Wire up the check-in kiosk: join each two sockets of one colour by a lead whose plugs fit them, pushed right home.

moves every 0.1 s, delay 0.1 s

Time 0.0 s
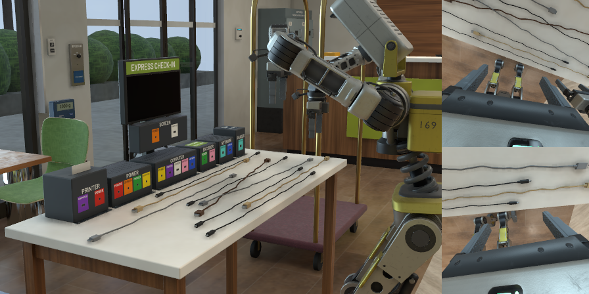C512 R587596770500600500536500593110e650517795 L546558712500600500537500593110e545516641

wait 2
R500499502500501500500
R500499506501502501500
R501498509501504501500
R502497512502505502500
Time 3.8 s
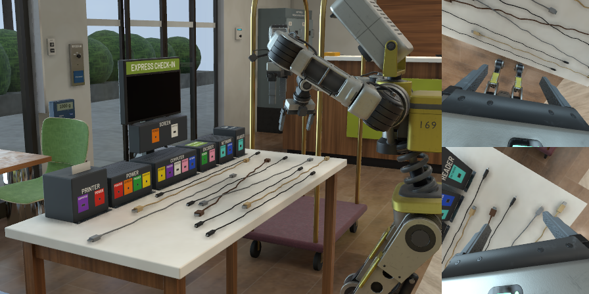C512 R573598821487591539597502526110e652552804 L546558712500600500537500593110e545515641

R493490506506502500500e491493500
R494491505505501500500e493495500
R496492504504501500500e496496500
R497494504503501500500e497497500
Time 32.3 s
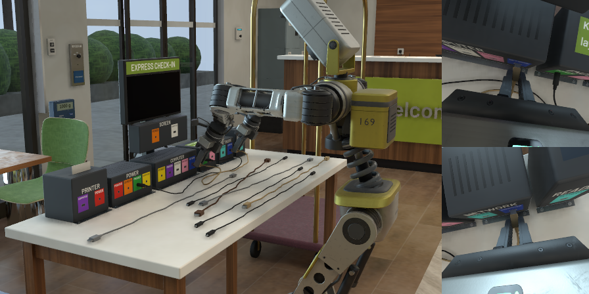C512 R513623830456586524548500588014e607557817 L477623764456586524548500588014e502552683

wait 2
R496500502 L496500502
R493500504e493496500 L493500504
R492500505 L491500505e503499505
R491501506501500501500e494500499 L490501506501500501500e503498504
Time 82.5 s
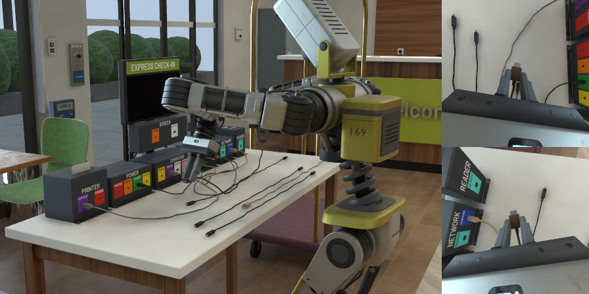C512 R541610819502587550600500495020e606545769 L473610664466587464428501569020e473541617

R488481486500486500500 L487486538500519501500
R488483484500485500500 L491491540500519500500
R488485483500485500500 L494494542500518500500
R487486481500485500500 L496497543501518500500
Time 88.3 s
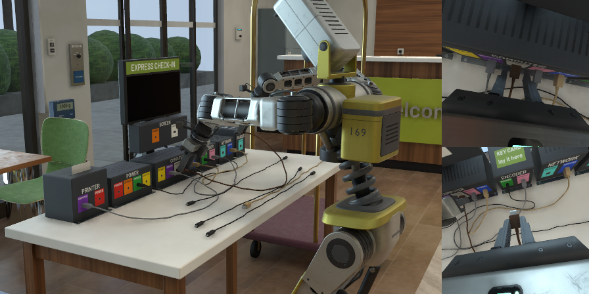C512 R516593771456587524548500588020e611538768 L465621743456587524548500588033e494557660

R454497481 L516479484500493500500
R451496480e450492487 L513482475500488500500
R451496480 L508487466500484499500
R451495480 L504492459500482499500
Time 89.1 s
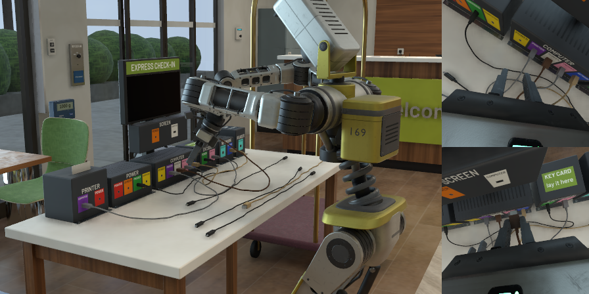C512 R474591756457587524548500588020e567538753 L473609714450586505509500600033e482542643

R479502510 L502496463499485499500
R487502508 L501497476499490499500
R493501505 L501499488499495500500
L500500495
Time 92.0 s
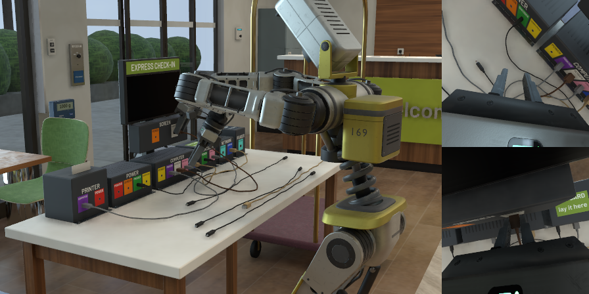C512 R459592762457587524548500588020e554545741 L474607700450586495489500599033e479541637

R496501503501500502500e503495503
R501500500500500501500
R502500499
hold
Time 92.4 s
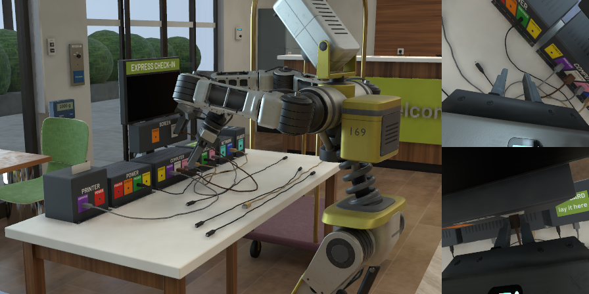C512 R459592762456587524548500588020e555543742 L473608700450586495489500599033e479541637

hold
hold
R501500499500500500513
hold
hold
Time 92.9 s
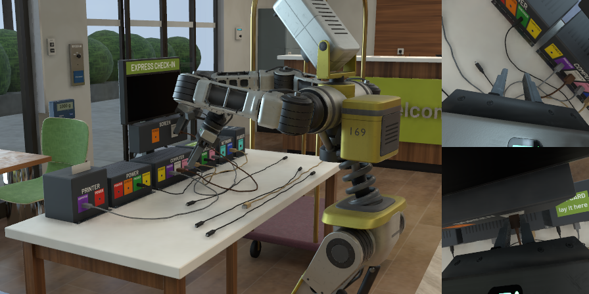C512 R459592762456586524548500588021e556543743 L473608700450586495489500599033e479541637

hold
R501499500 L500500500500500500486
R503495498 L500500498500498500500
R507490496 L501501495500496500500
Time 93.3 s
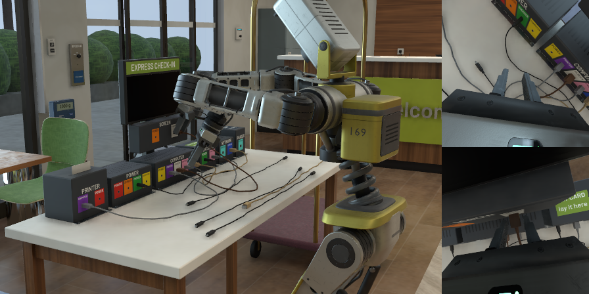C512 R460592762456587524548500588033e556543743 L474608700450586495489500599019e479541637

R513484494500502500500 L502502492500493500500
R519480493500504500486 L502503490500491500500
R525485500500509499500 L502503489500490500500
R530494511500513499500 L502503488500490500500
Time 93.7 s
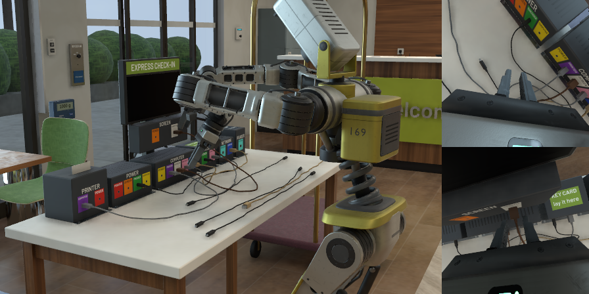C512 R465585760456586525551500586019e561537747 L474608697451586490480500598019e479541637

R534504521500515500500e524492517 L503503489500490500500
R537511527500516500500e527496518 L503503489500490500500
R538513529499517500500e526499517 L503503489500490500500
R538513529499517500500e525500515 L502504489500490500500
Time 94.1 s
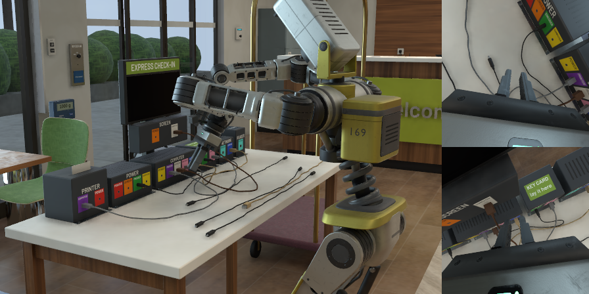C512 R482587769464586536571500571019e575534757 L476610691453586482463500593019e478542635

R539513530500516499500e526502514 L502504488500489499500
R539513530500516499500e524502512 L503503488500489499500
R539513529500517500500e524502511 L503503489500490500500
R539513529500517500500e523504510 L502503489499490500500
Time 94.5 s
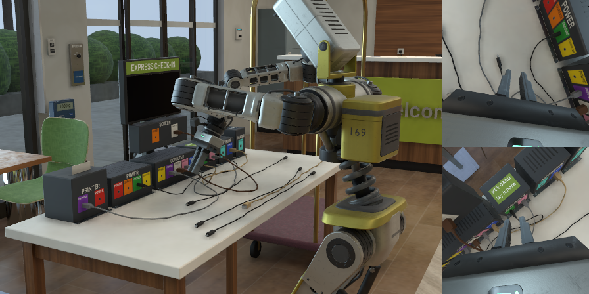C512 R499592783475587543586500550019e586535763 L477611686458587475448500586019e477544634

R538513530500516500500e522505509 L502503489499490500500
R538513530500516500500e522506508 L502503489500490500500
R539513529500517499500e520505506 L502503489500490500500
R539513529500517499500 L502504489500490500500
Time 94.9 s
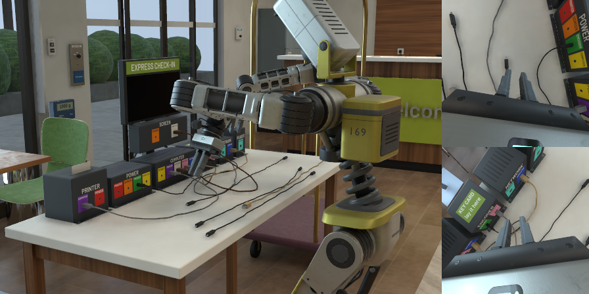C512 R514597794484587548595501530019e594536766 L478613682461587468437500578019e477545633

R538512530500516500500 L501508489500490500500
R539513530500516500500 L500512489500490500500
R539513530500517500500 L497519490500491500500e498508497
R538512529500517500500 L495525492500492500500e499509499
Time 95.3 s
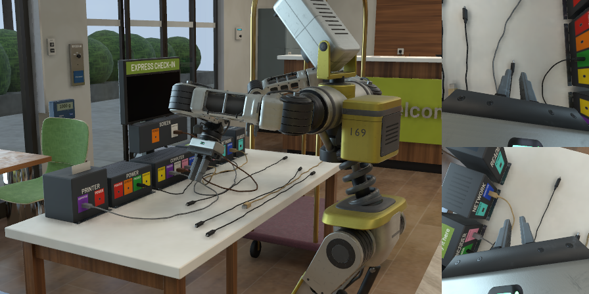C512 R531603808497587550600500505019e602540768 L478616677467587463426500567019e476547631

R538513529500516500500 L496522494e499510499
R539513530500516500500 L498513497500499500500
R539512530500517500500 L499506499500499500500
R537514528500517500500e504507501
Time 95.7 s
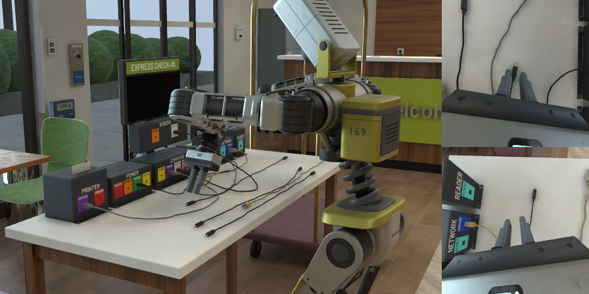C512 R548609821510587549598500480019e608543769 L477625674470587461421500562019e475551631

R533516526500516500500e499508501
R527518522501516500500e494511501
R518523516500514499500e487514500
R509526511500511499500e482514499
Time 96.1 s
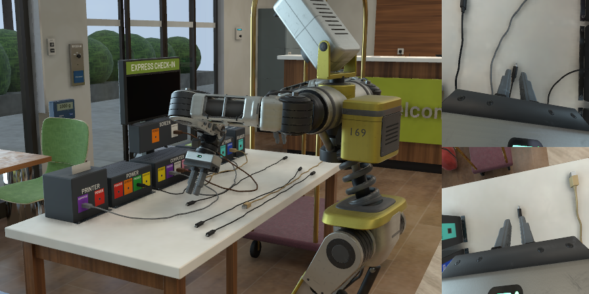C512 R563616833522587545589501455019e609547770 L476625674470587460421500561019e475551631

R504521506500507500500
R502513503
hold
R500501500
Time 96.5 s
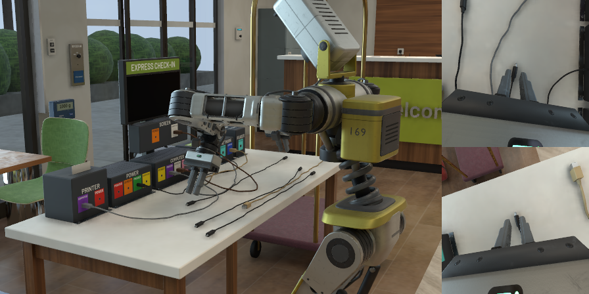C512 R566625836527587541584500445019e603553769 L476625674470587460421500561019e475551631

hold
hold
hold
R501505500501498500500 L498505498
R502510499501495500500 L497510497
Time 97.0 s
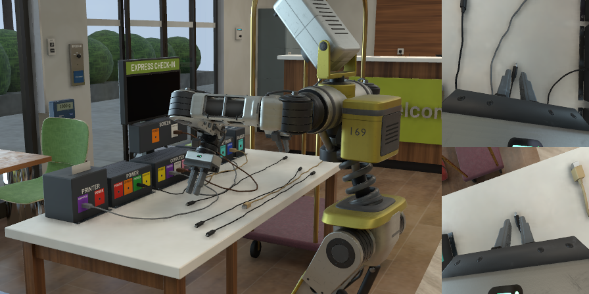C512 R566625836527587542584500446019e603552769 L476625674470587460421500561019e475551631

R502514499500495500500 L498514497
R500515500500497500500 L500516499
R500513500 L500513500
R500508500 L500507500
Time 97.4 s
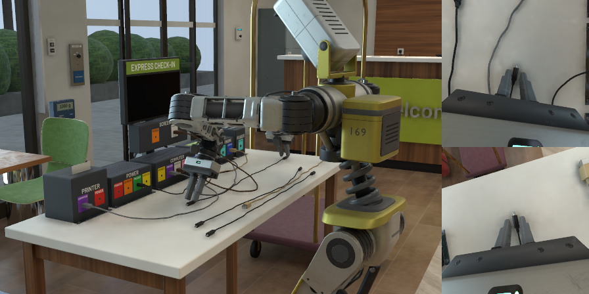C512 R567630836525586544587500451019e604555769 L476631673470587460421500561019e475554631

R500504500 L500503500
hold
hold
R500501500499500500481 L500501500500500500481
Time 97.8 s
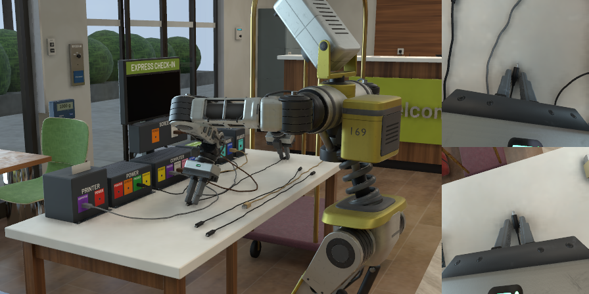C512 R567632836524586544587501451019e604556769 L476632673470587460421500561019e476555631

hold
R499501500
hold
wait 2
R499495499 L500495500
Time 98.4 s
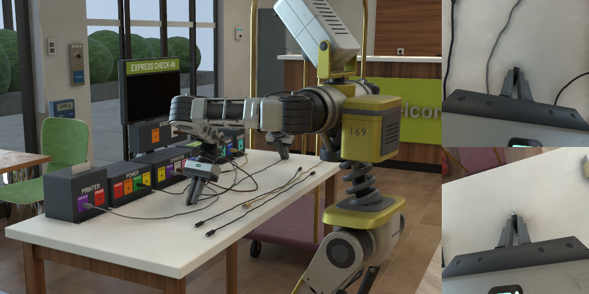C512 R567632836525587543587500451010e604556769 L476632673469586460421500561010e476555631

R498488499500499500500 L501488501
R497477498500497500500 L501478502500502500500
R494470495500495500500 L500472503500505500500
R486467490500491500500e509480500 L498474504500509500500
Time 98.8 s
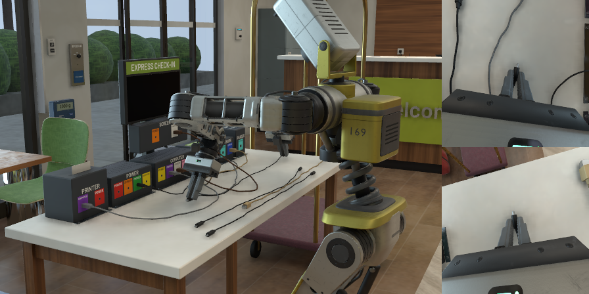C512 R566627835523587544588500453010e606553770 L476627673469587461422500562010e475552630

R477467485500487500500 L495479505500513500500
R471470480500485500500 L492482506500515500500
R468473476500484500500 L491484506500515500500
R468477471500484500500 L490484507500514500500
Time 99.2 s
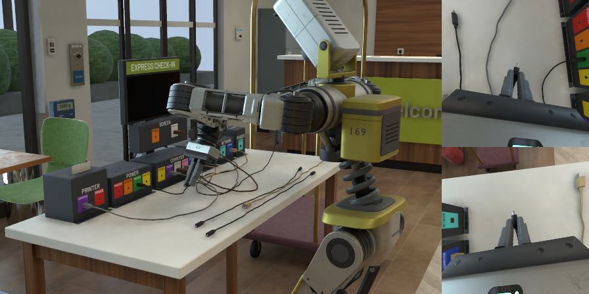C512 R557613829515587548595501469010e609545769 L474617675463587467434500575010e475546628

R469481466500484500500e500487498 L490485507500515500500
R471485463500484500500 L490485507500515500500
R472488460500485500500 L489486508500515500500
R473492458500485500500 L489487509500515500500
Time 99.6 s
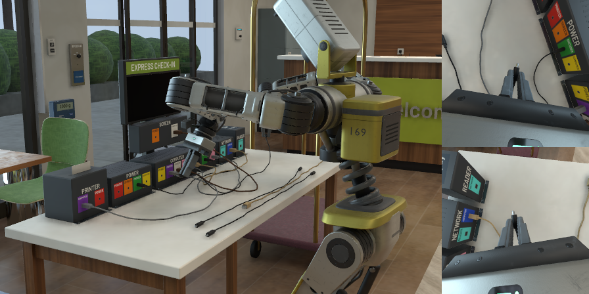C512 R542603812501586550600500497010e609540769 L469609679455587478455500589010e475541624

R474494457500484500500 L488488509500515500500
R476495456499484500500e492492498 L488489509500514500500
R477496456499484500500e489490497 L488491510500514500500
R478499455500484500500 L487494512500515501500
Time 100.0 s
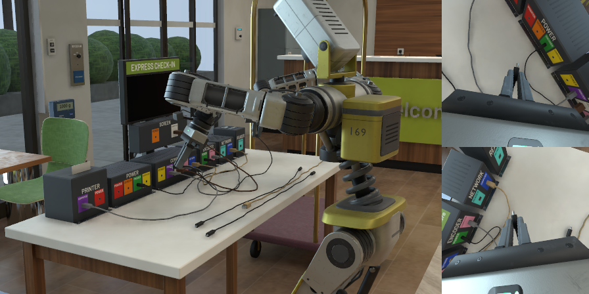C512 R532601795491586550598500518010e607538768 L464605682452587487474500597010e474538622

R479502454500485500500 L486497512500515500500
R480503454499485500500 L487501512500515500500
R480502454499484500500 L488505513501515500500
R480503454500484500500e480495495 L489509512501515500500
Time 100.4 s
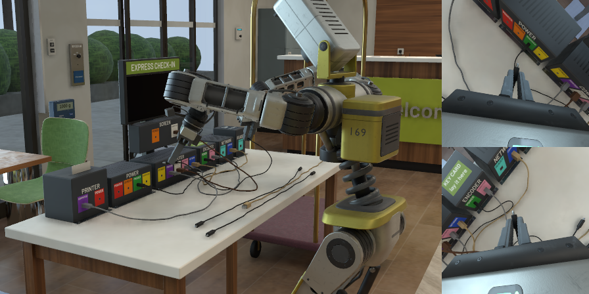C512 R522601772478587545590500544010e600536767 L458604688450587500500500600010e474539619

R480504453500484500500e477495494 L490511511500515500500
R481504453500484500500e477497494 L492513510500515500500
R483506453499484500500e475499492 L494515509500515500500
R484507453499484500500 L493517508500515500500
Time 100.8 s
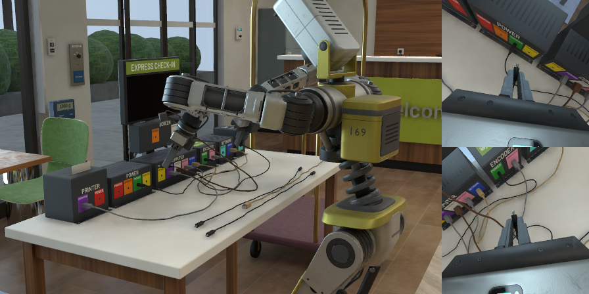C512 R514602754469586540579500562010e592534765 L454608693451587510520500598010e473541618

R483507453500484500500 L493518508500514500500
R483507453500485500500 L491519508501513500500
R484507454500485500500e472502487 L489521508500512500500
R486505461500487500500e476500487 L489520506500508500500
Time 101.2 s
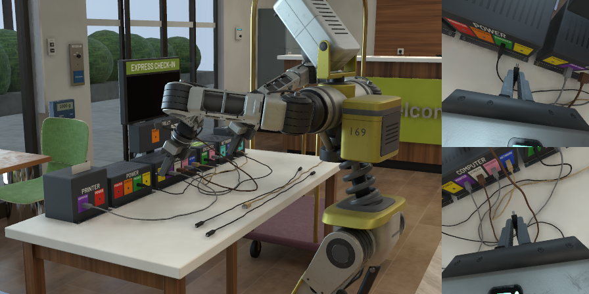C512 R507606733461587531562500579011e580535760 L451616696454587520541500591010e472545617

R489504470500490500500e482502490 L492516505500504500500
R494503483499494500500e491501495 L496508503
R498501494 L499503501
hold
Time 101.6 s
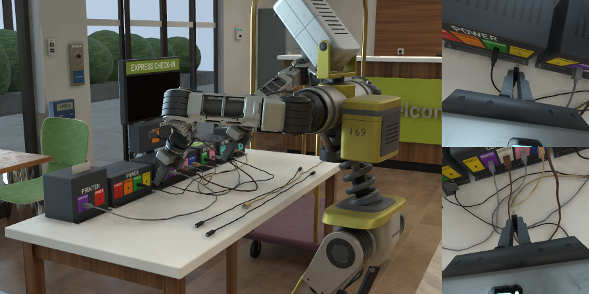C512 R502608719457587524549500587011e572536756 L447623699456587524548500588010e472549618

hold
hold
hold
L495499503500501500500
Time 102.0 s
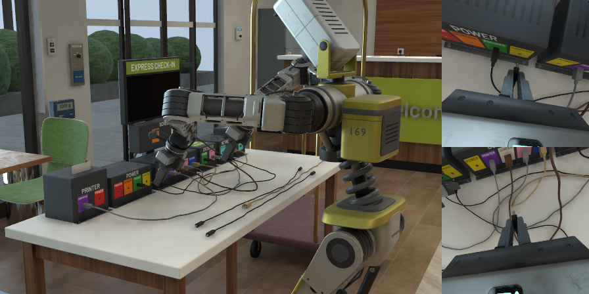C512 R502607719456587524548500587011e572535756 L447623699456587524548500588010e472549618

L490499506
L489499506
L490500505
L492500504501500501500
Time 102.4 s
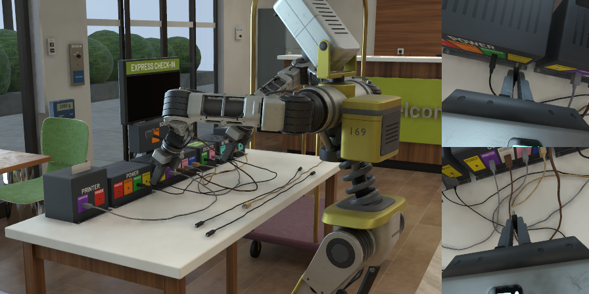C512 R502607719457587524549500587011e572535756 L443623700456587524549500587010e473550620

L494501503
L495500503
hold
hold
